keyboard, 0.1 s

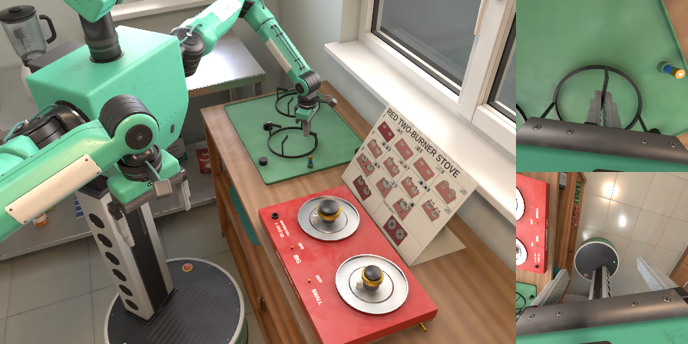R -213 573 551, 0 100 1, -73 0 -69, 110. L 128 985 1371, 1 100 1, -44 1 -90, 5. Base. Camera 1055, -4 65 76, 100 6 0

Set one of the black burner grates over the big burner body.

L> r7 x5
